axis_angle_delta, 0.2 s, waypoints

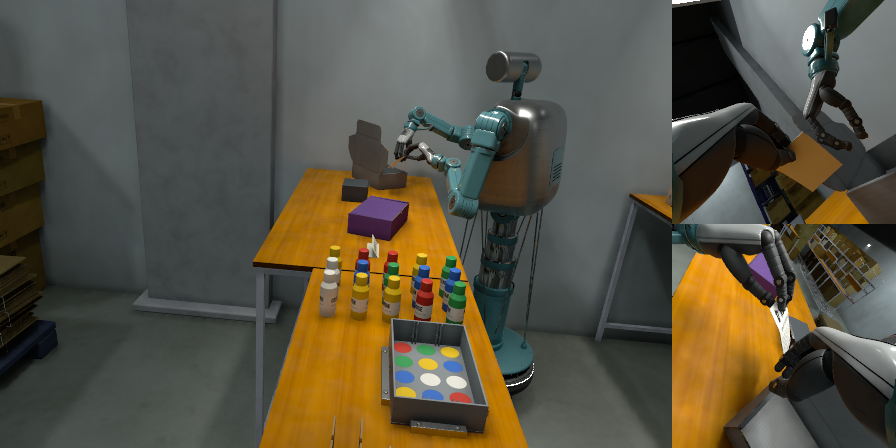R 522 -17 154, 0 0 -100, 10 99 0, 14, tips 15 33 124, 21 61 125, 4 61 125. L 454 68 193, 91 0 -42, -42 0 -91, 0, tips 15 -43 124, 20 -53 125, 4 -52 125. Base. Camera -561 2072 658, 53 -77 -34, -81 -58 6

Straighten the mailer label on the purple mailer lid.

right position: 0.0 0.0 0.0; gripper: 1.4; thumb: 0.0 0.0 0.0; index: 0.0 -0.1 0.0; middle: 0.0 0.0 0.0
left position: 0.0 0.1 0.0; rotation: -0.62 0.01 0.78 0.1; thumb: 0.1 -1.2 -0.5; index: 0.0 0.9 -0.4; middle: 0.1 0.6 -0.3
base: -1.0 1.3 0.7
